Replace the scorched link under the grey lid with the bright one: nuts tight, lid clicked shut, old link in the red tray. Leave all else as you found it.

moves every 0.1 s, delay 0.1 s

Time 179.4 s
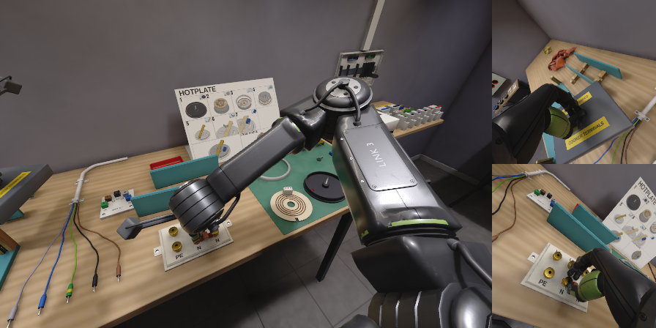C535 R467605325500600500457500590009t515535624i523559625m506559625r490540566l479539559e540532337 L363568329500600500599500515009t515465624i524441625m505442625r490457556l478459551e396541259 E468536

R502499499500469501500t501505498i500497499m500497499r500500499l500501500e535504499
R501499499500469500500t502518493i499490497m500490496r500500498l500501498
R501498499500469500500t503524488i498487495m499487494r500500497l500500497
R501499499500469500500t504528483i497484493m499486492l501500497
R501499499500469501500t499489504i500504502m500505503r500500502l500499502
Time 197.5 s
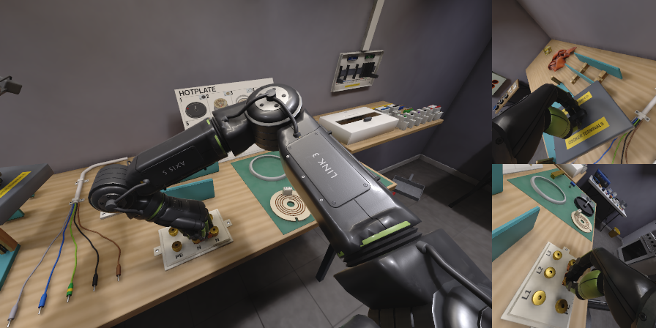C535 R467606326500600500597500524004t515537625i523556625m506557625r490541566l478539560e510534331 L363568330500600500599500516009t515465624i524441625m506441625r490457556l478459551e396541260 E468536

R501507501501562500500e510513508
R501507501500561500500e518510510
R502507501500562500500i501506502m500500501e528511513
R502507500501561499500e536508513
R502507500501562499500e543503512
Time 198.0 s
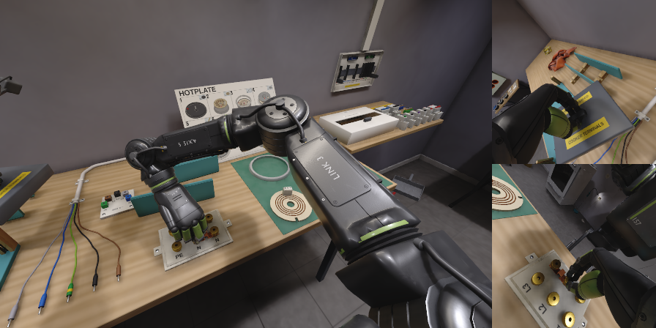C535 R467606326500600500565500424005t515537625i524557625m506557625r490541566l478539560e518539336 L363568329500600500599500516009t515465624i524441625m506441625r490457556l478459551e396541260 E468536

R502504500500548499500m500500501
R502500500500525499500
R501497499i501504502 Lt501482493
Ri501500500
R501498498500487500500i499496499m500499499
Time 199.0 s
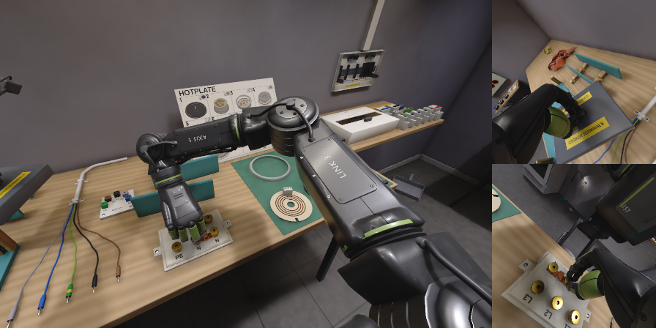C535 R467606326499600500565501424005t515537625i524557625m506557626r490541566l478539560e519540335 L363568329500600500599500516009t515465624i524441625m506441625r490457556l478459551e396541259 E468536

R501498498501439500500
R501498498500439500500
R501499499500440500500
R501499498500439500500
R501499498500441501500
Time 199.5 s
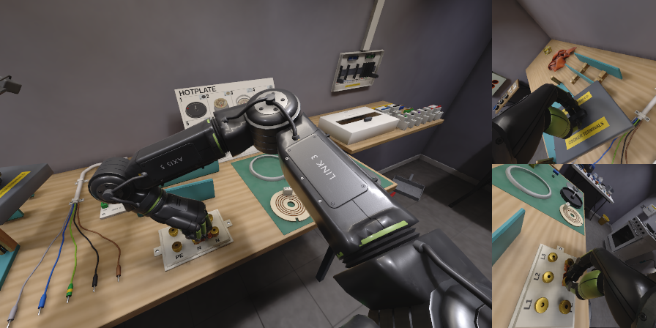C535 R467605326500600500596500527005t515537625i524557625m506557626r490541566l478539560e511535331 L363567329500600500599500516009t515465624i524441625m506441625r490457556l478459551e396541259 E468536

R501499499500441501500
R502499499500440500500
R502499499500439500500
R503499499500441501500e548494509
R503499499500441501500
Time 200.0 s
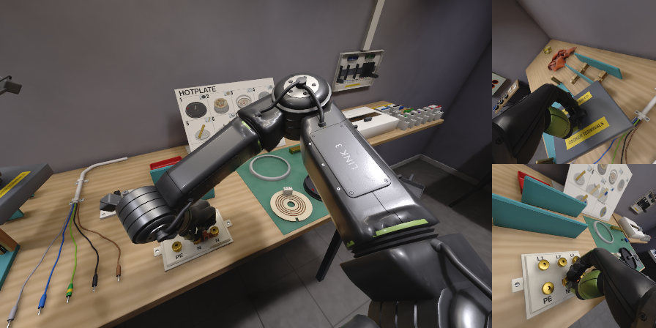C535 R467605325500600500518500598005t515537625i524557625m506557626r490541566l478539560e524529334 L363568329500600500599500515009t515465624i524441625m506441625r490457556l478459551e396541259 E468536

R502499499500440500500
R502499500500441500500e562507502
R502499501500446501500
R501499501500454501500
R501499501499462501500
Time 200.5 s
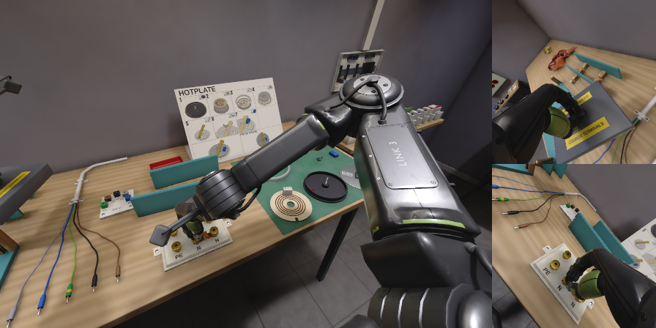C535 R468605325501600500422500563005t515537625i524557625m506557626r490541566l478539560e554531336 L363567329500600500599500515009t515465624i524441625m506441625r490457556l478459551e396541259 E468536

R500499501499467501500e516497495
R500499500500481501500
R500498500
R500499499500499500500 Lt502482493
hold
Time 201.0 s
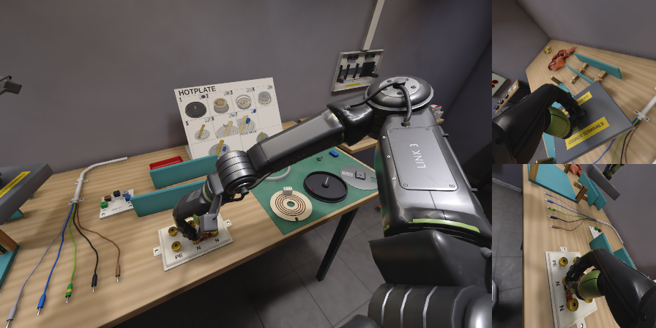C535 R468605325500600500402500521005t515537625i524557625m506557626r490541566l478539560e562531334 L363567329500600500599500516009t515465624i524441625m506441625r490457556l478459551e396541259 E468536

hold
hold
hold
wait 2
R500504498
R500508498500503500500
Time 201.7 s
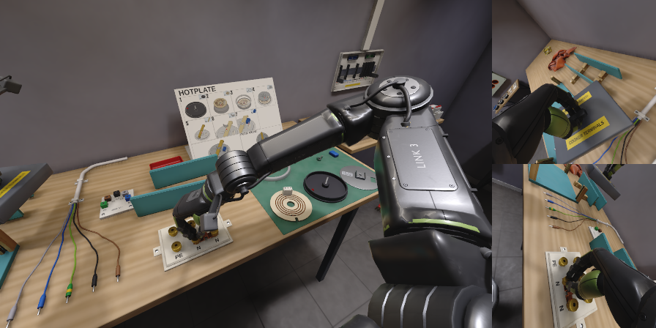C535 R468605325500600500402500521005t515537625i524557625m506557626r490541566l478539560e562531334 L363567329500600500599500516009t516465624i524441625m506441625r490457556l478459551e396541259 E468536

R500507498500516499500e495519507
R501506498500532498500e488523510
R501506499499542499500e476513509
R501506499499549499500i500503501m500501501e459502507
R501506498500554499500m500502501e445498505
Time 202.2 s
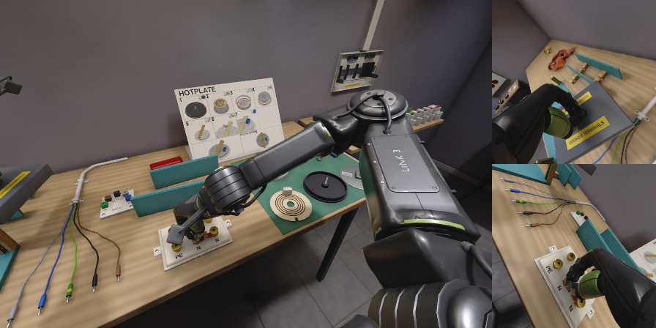C535 R467606325499600500423500563003t515537625i523554624m506556624r490541566l478539560e557537338 L363568329500600500599500516009t516465624i524441625m506441625r490457556l478459551e396541260 E468536

R501506498500556499500i501504502e438499501
R501506498500556499500i501505502
R501506498499556498500t499499500m500502502e443504494
R501506498499555498500i501506502e447493487
R501506498499556499500i501507502e453483482
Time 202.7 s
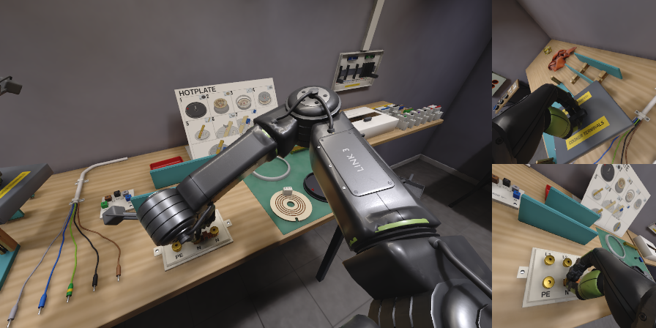C535 R466606325499600501513500599004t515537625i523554625m506558625r490541566l478539560e529535337 L363568329500600500599500516009t516465624i524441625m506441625r490457556l478459551e396541260 E468536

R501506498499557499500e462493485
R502506498499556499500e473508492
R502506497499555500500i500499500e481515497
R502506496499555500500i500497499m500498501
R501506495499553501500m499497501
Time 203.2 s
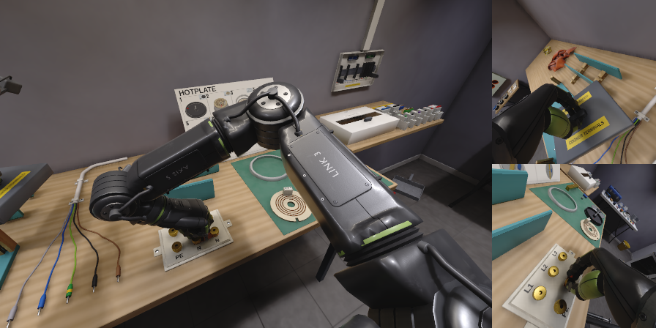C535 R467606327500600502591499541008t515537625i524560626m507560626r490541566l478539560e512533330 L363568329500600500599500515009t516465624i524441625m506441625r490457556l478459551e396541259 E468536

R500507494499547501500i500498499m499496501
R499505497499542501500t501500500m499494500
R499505499499539501500m499493498
R500505500499539500500m499492497
R500505500500539500500i499500500
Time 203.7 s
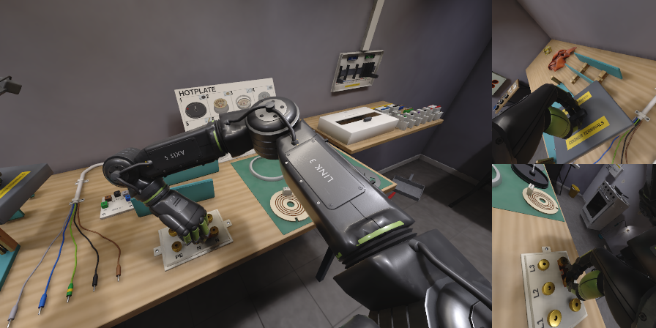C535 R467607326501600501593500463006t513537624i524557625m506561628r490541566l478539560e511539333 L363568329500600500599500516009t516465624i524441625m506441625r490457556l478459551e396541260 E468536

R500505501500533500500m500491496e511504505
R499505501500519501500t504499501e507502503
R499505500i499501501m500491496
Rt505498501m500490495
Rt506498501
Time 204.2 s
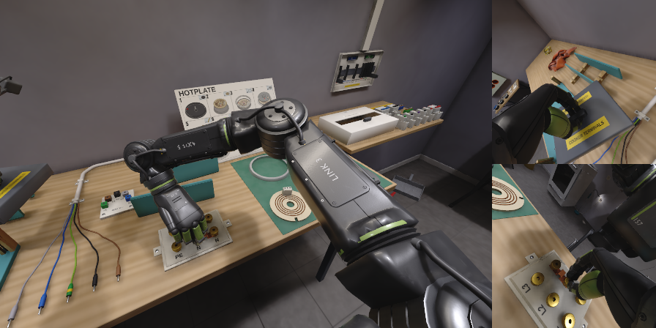C535 R467607326501600500574499432005t512538624i524556625m506560627r490541566l478539560e515540335 L363568329500600500599500516009t516465624i524441625m506441625r490457556l478459551e396541260 E468536

R499503500t506488501i499511501m500499495
R500499500t506483500i500517500m499504495
R500496500500492501500t506481500i499518500m499506495
R500495500500470501500t501488500i500508500m499507498
R499496498500450501500t497499500i501500500m500506502
R499497498501442500500t496504500i501496500m500504503e484489490
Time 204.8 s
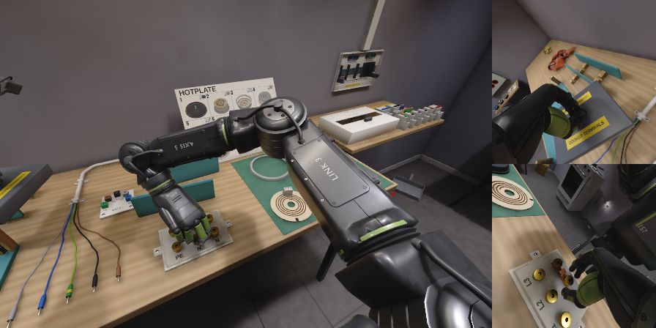C536 R467606325500600500585500447034t519520624i523573625m506565622r490541566l478539560e514539333 L363568329500600500599500515009t516465624i524441625m506441625r490457556l478459551e396541259 E468536

R500498498501441500500m501502503e489477488
R501499498500442500500
R502499498500441500500e506481496
R502499499500442500500
R502499499500442500500
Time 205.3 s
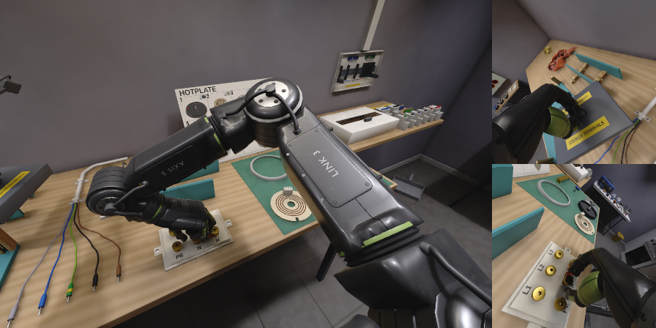C535 R467605325500600501586500550030t515524624i524569625m507569625r490541566l478539560e511530330 L363567329500600500599500516009t516465624i524441625m506441625r490457556l478459551e396541259 E468536

R502499499499441500500
R502499499499442501500
R502499499500442501500
R502499499500442501500
R502499499500441500500
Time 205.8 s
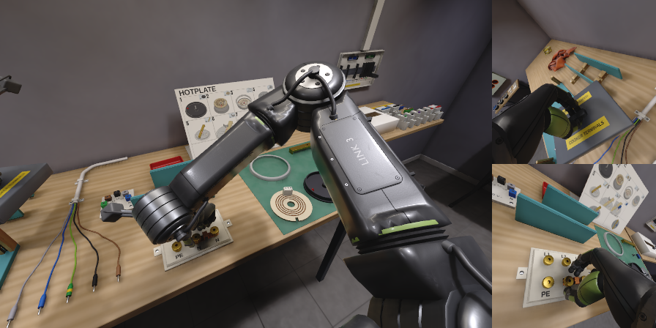C535 R467605325500600500496500600030t515524624i524569625m507569625r490541566l478539560e529525334 L363567329500600500599500516009t516465624i524441625m506441625r490457556l478459551e396541259 E468536

R503499500500443501500
R502499500500447501500e554508500
R501499501500453501500
R499503501500469501500
R498509501500488501500
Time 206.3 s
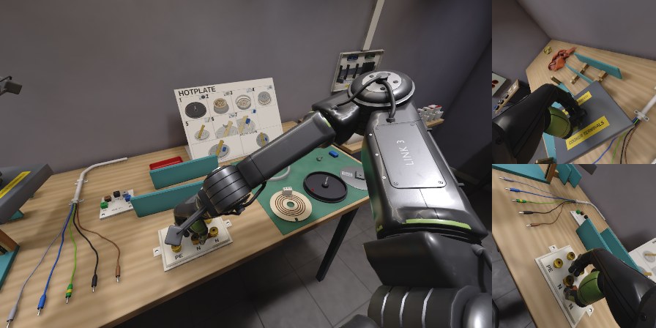C535 R467606324500600500413501550030t515524624i524569625m507569625r490541566l478539560e556529335 L363568329500600500599500515009t516465624i524441625m506441625r490457556l478459551e396541259 E468536

R499510500
R500507500
hold
hold
hold
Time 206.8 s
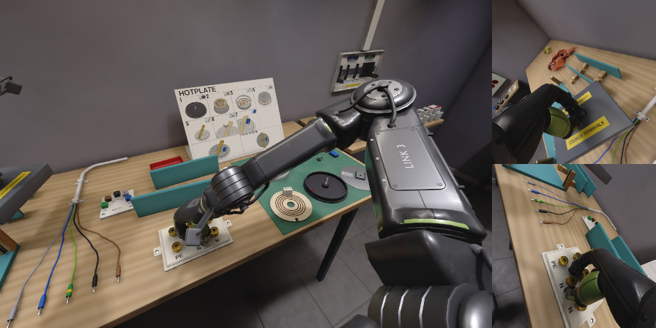C535 R467610325500600500408500540030t515524624i524569625m507569625r490541566l478539560e558532336 L363568329500600500599500515009t516465624i524441625m506441625r490457556l478459551e396541259 E468536

Rt500503500i500496500m500497500 Lt500482493
Rt500504500i500495500m500495500
Rt500504500i500495500
R500500499t500504500i500494500m500495500
Rt500504500i500494500m500495500
R500499499t500504500i500494500m500498500
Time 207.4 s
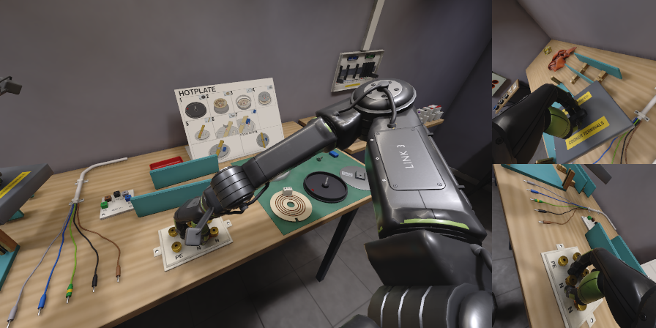C535 R467610325500600500409500541020t515528624i524563626m507564625r490541566l478539560e558532336 L363568329500600500599500516009t515465624i524441625m506441625r490457556l478459551e396541259 E468536

Rt500502499i500498499
Rt500510497i499495498m499495498r500500498l501500498
Rt501518494i498492497m499491496r500500497l501500497
Rt501514496i499493498m499492497
Rt501514496i499493498m500492497r500500497l501500497
Rr500500497
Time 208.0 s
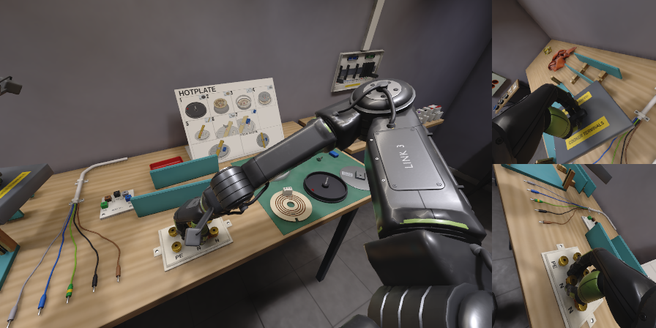C535 R467610325500600500409500541015t516531624i524560625m506562625r490541563l479539557e558532336 L363568329500600500599500515009t515465624i524441625m506441625r490457556l478459551e396541259 E468536

Rt501514496l501500498
Rt501515496r500500497l500500498
hold
Rt501517494i498492497m499490496r499500497l500500498
R501499500t503529488i497486494m499485493r499501498l500501498
R502499502t504537482i496481492m499480490
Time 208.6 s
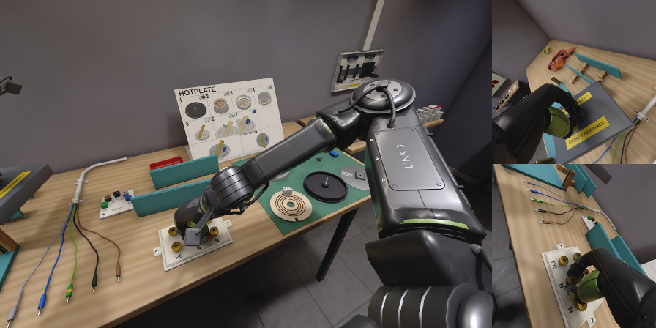C535 R467610325500600500409500541015t516531624i524559625m506562625r490540559l479539553e558532336 L363568329500600500599500516009t515465624i524441625m506441625r490457556l478459551e396541259 E468536

Rt504539479i496480491m499479489r500501498
R501499502500501500500t505543475i496478489m497477487r500501498l500501499
R502499502500504500500t505545472i496476488m496476486
R502499502500507500500t505545473r500501499l500501499
R501499502501509499500m497475486r500502499
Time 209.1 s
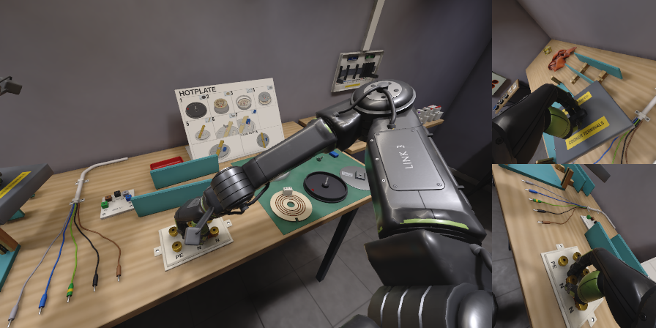C535 R467610325499600499410500543012t517533623i524559625m507562625r490542556l478541552e558533336 L363568329500600500599500516009t515465624i524441625m506441625r490457556l478459551e396541260 E468536

R501499502501510500500
R501498502501510500500
R501498502500510500500
R501498502500507500500
R501498502
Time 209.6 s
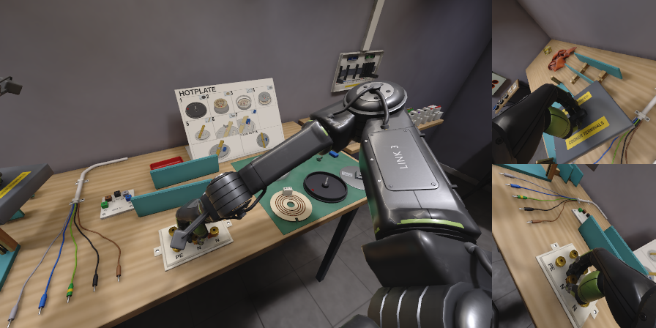C535 R467610325499600499418500557011t514533623i526558625m505561625r490543556l478541551e555533337 L363568329500600500599500516009t515465624i524441625m506441625r490457556l478459551e396541260 E468536

hold
hold
R502499503501507500500e494495499
R502499503501511500500
R502498503501509499500
hold
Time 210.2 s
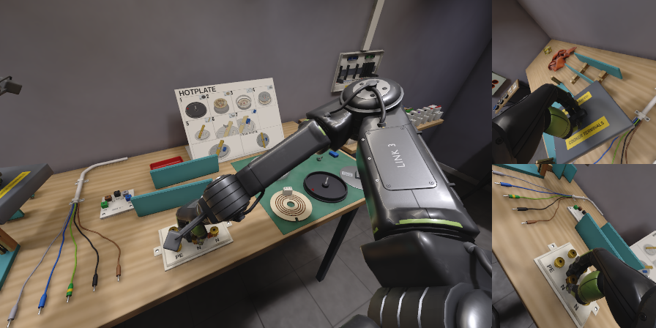C535 R467610325499600500423500564011t513533623i526558625m506561625r490543556l478541551e553532337 L363568329500600500599500516009t515465624i524441625m506441625r490457556l478459551e396541260 E468536

hold
Rt510544473
R503499504500502500500
R503499504500507500500
R504498504501511500500
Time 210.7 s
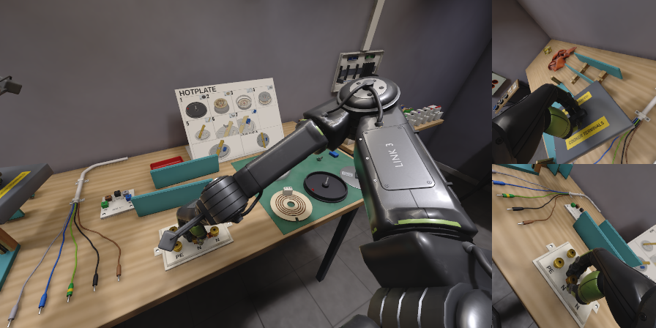C535 R467610325499600499426500567011t513533623i526557625m506562625r490543556l478541551e552532337 L363568329500600500599500516009t515465624i524441625m506441625r490457556l478459551e396541260 E468536

R504499504501509500500
Rt511544473i493477488
hold
hold
R504499504500507499500
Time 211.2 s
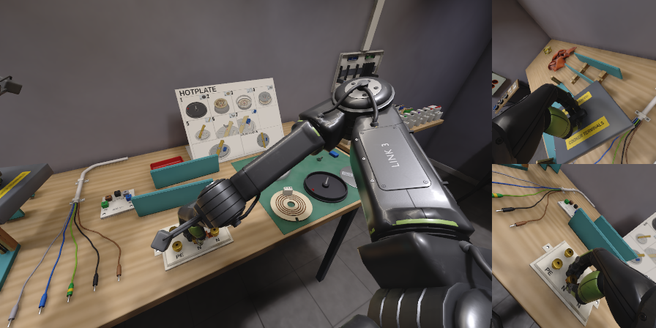C535 R468610325499600500432500573011t514533623i526557624m506562625r490543556l478541551e550532337 L363568329500600500599500516009t515465624i524441625m506441625r490457556l478459551e396541260 E468536

R504499503500512499500
R504499503501510499500t511544473i493476488
hold
hold
hold
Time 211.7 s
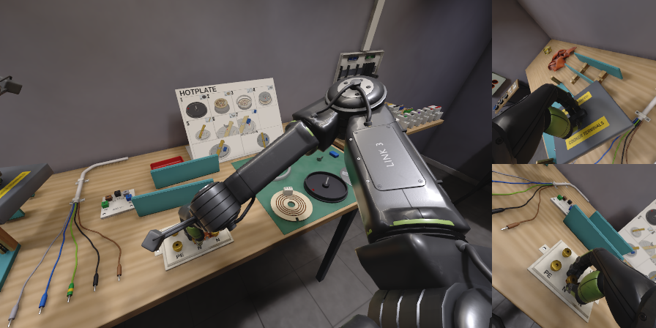C535 R468610325499600500440500580012t514533623i524559625m506561625r490543556l478541551e547532338 L363568329500600500599500516009t515465624i524441625m506441625r490457556l478459551e397541260 E468536

R504499503500507500500
R504499502500512500500i496473486
R504499502500510499500
hold
hold
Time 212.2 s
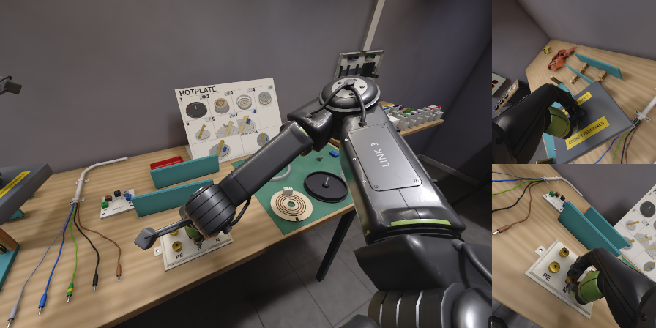C535 R468609325499600499448500586013t514533624i523560625m506561625r490543556l478541551e544532337 L363568329500600500599500516009t515465624i524441625m506441625r490457556l478459551e396541260 E468536

R505499502501508500500
R505499502501512499500
R505499502500510499500
hold
hold
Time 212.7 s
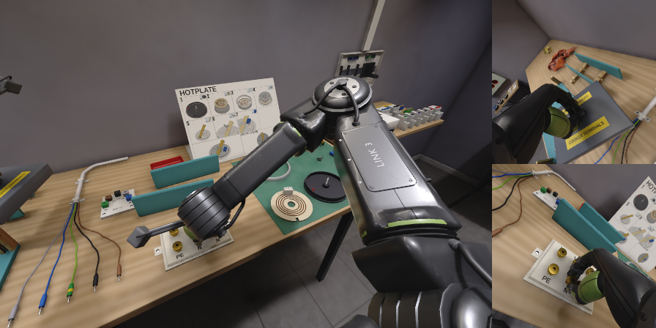C535 R468609325499600500458500591013t513533623i523559625m506561625r490543556l478541551e541531337 L363568329500600500599500516009t515465624i524441625m506441625r490457556l478459551e397541260 E468536

R506499502500507499500
R505499501500512499500t513545472
R505499501501510499500
hold
R506499501500503499500
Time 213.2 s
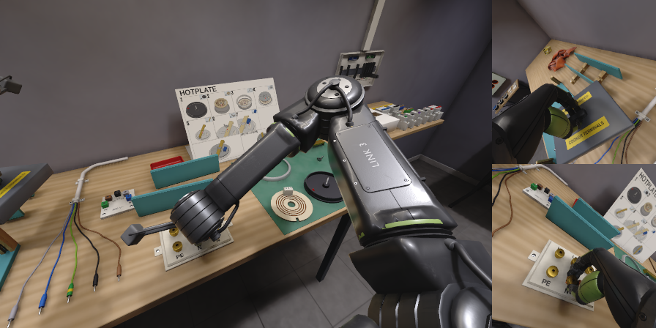C535 R467609325499600500467499594012t512533623i523559625m506561625r490543556l478541551e538531337 L363568329500600500599500516009t515465624i524441625m506441625r490457556l478459551e397541260 E468536

hold
hold
R506499501500507499500
R506499501500512499500t515545472
R506499501500510499500
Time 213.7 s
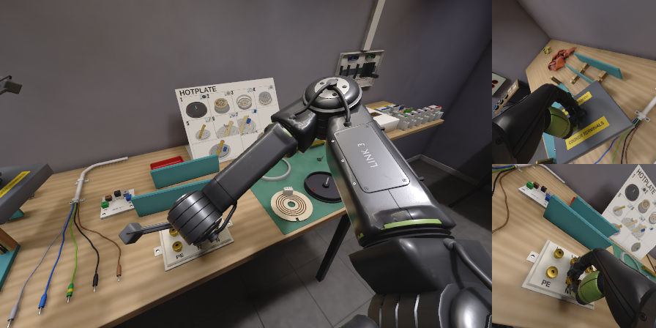C535 R467609325499600500472500596012t512533623i523559625m506561625r490543556l478541551e537531337 L363568329500600500599500516009t515465624i524441625m506441625r490457556l478459551e397541259 E468536

hold
hold
R503499500t513537481i496479490m499481490
R500499499t504513496i499493497m500493497
Rt500499500i501500500m501501500
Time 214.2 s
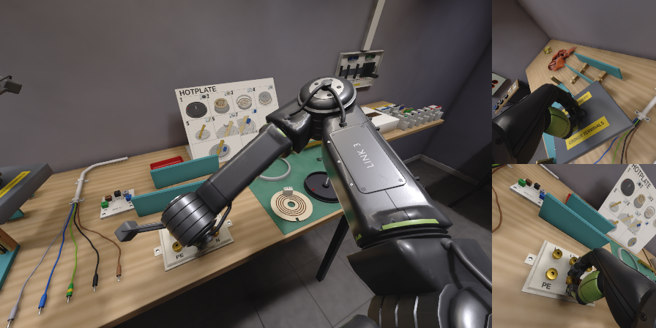C535 R467609325499600500477500597013t511533623i520561625m503561625r490543556l478541551e534532337 L363568329500600500599500516009t515465624i524441625m506441625r490457556l478459551e396541259 E468536

Rt502497500i503502500m503504500 L503499499
R502498499t502496500i501505500m501505500 L512500495500504500500
R501496499t503489500i500512500m501512500r500498504l500500503 L522502490500508500500
R500486499500501500500t503490500i501512499m501510500l500499503 L533503485501512500500e480501479
R500475499t503494501i501507500m501505500r500498507l501498506 L541504482500514500500e481493474
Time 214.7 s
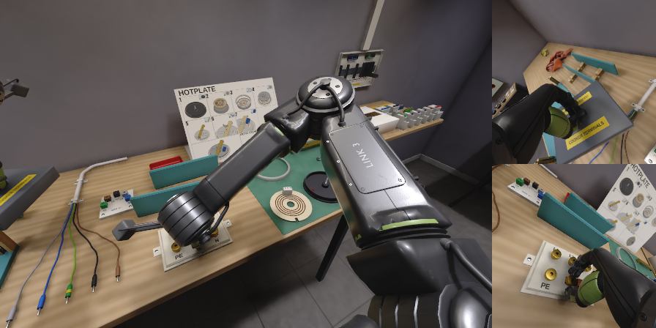C535 R467608325500600500479500598030t512524624i523569625m506570625r490542558l478541552e533531336 L369568327499600500600501508009t515465624i524441625m506441625r490457556l478459551e392543256 E468536

R503465500i500501500 L545504480500515500500e485486476
R508462503m500498500l500500503 L547505480500516499500e489481477
R519467511500498500500t500501500r500500502l500500502 L547506480500516499500e494478481
R530474518500495500500t500501500r500500502l500500502 L546505481499516499500e498476484
R543479526500494500500 L547505483499517499500e502475488
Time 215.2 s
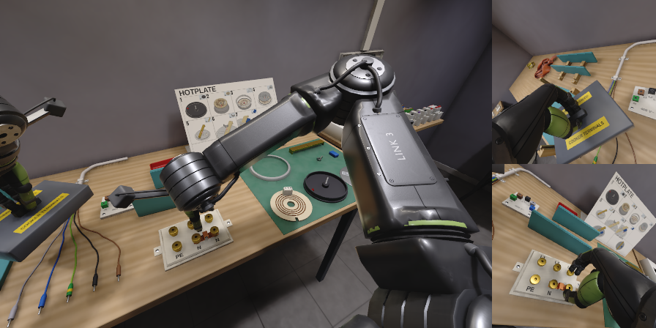C535 R472591328500600500477500597036t515521624i523572625m506572625r490541564l478540558e543523334 L393572317499600501598501479009t515465624i524441625m506441625r490457556l478459551e385535244 E468536

R552483531500494500500r500500502 L548505484500517499500e502482492
R555485533500493500500r500499501 L548505487500517499500e503493500
R555485533500493500500 L548505491500518499500e505498507
R555485534500493500500 L548506497500518500500e509499514
R555485533501493500500 L548506503500517500500e513499519
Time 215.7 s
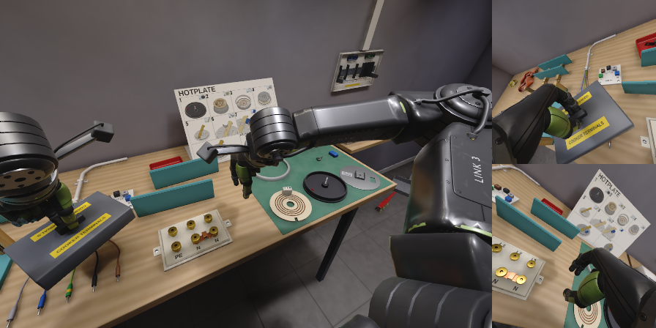C535 R499583345499600499466500594036t515522624i523572625m506572625r490540566l478540559e582532327 L418576310500600501586501449009t515465624i524441625m506441625r490457556l478459551e386528241 E468536

R553486531501493499500 L547507509500517499500e516501523
R548486528500494499500 L546507514500517499500e518502525
R537488522500495499500 L543506518500516500500e520502526
R527491516501496499500 L542506521500516500500e522503526
R514495508 L541505522500516499500e523506525
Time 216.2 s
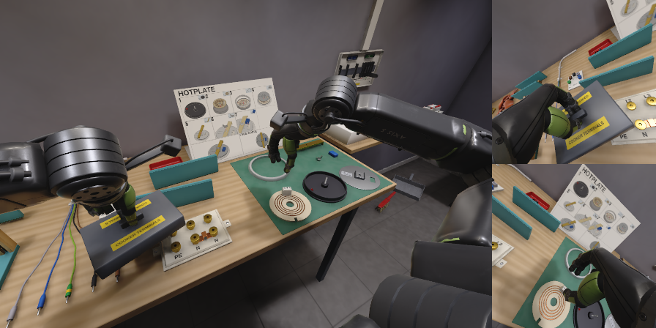C535 R523577360499600499455500590036t515522624i523572625m506572625r490540566l478540559e603548313 L442580318499600500566501425009t515465624i524441625m506441625r490457556l478459551e394528253 E468536

L540505522501516499500e521512524
L536508519501516499500
R499498498 L530510515501515500500
L521514510501510500500
L514518507
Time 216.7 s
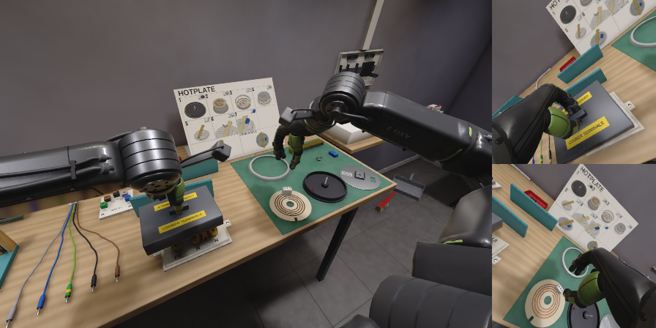C535 R526576362500600500455500589036t515522624i523572625m506572625r490540566l478540559e604550311 L461585328500600501543501410009t515465624i524441625m506441625r490457556l478459551e405533265 E468536

L508521503
L504520501
L501512499
hold
hold
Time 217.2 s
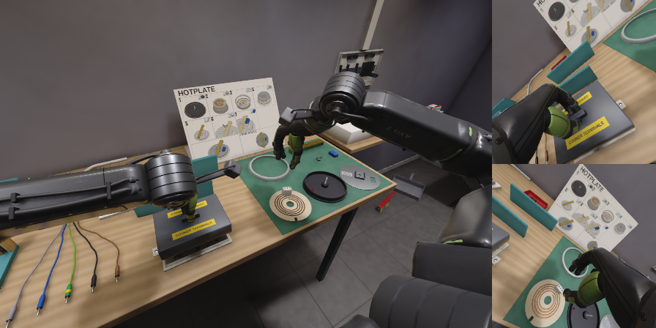C535 R526576362500600500455500589036t515522624i523572625m506572625r490540566l478540559e604550311 L465594330500600501542501409009t515465624i524441625m506441625r490457556l478459551e408539269 E468536

hold
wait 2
R499498499 L497498499
hold
hold
L500499498
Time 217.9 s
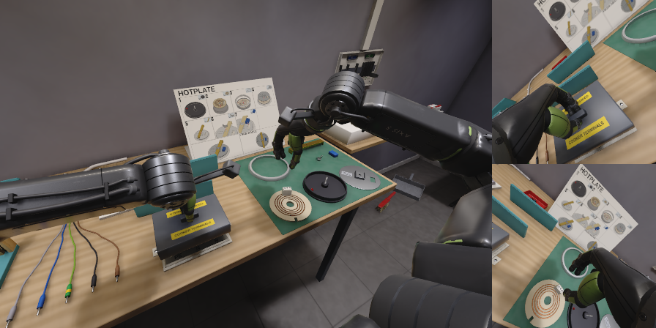C535 R526576362500600500455500589036t515522624i523572625m506572625r490540566l478540559e604550311 L464594330500600501542501409009t515465624i524441625m506441625r490457556l478459551e407539268 E468536

hold
Lt501483494i499507498m499511495
L499503498
L498509498
L498511499e502503502
L499510499
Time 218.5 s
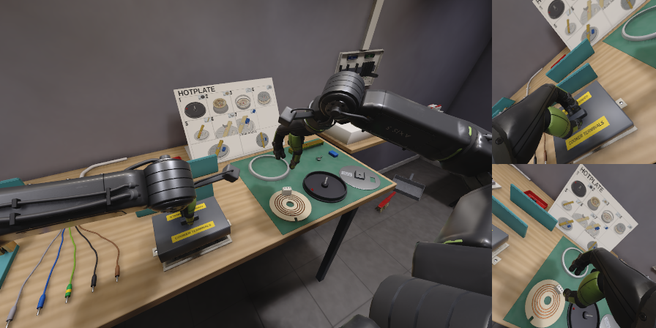C535 R526576362500600500455500589036t515522624i523572625m506572625r490540566l478540559e604550311 L464597330500600501542501409009t515465624i524441625m506442625r490457556l478459551e407540269 E468536

L499509498
L500509498
L500508499
L500506499
L500504499
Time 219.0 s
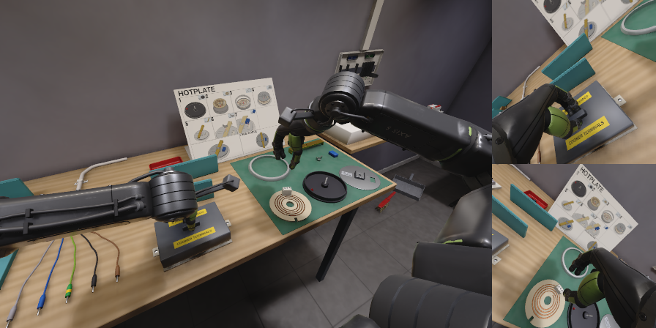C535 R526576362500600500455500589036t515522624i523572625m506572625r490540566l478540559e604550311 L464602330500600501542501409009t515465624i524441625m506442625r490457556l478459551e407543269 E468536

L500503498
hold
hold
L499504498
L499506498
L499509498
